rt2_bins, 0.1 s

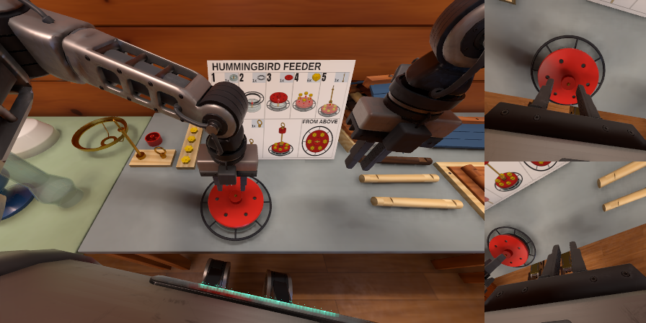R 345 -180 197, -1 0 -100, -1 -100 0, 19. L 306 72 102, 0 0 -100, 16 -99 0, 44. Base. Head 10 52. Camera 114 12 446, 61 10 -78, 17 -99 0

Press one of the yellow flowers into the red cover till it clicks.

0 128 128 128 128 128 128 211 138 144 127 129 128 140 153 128 128 128 128 128
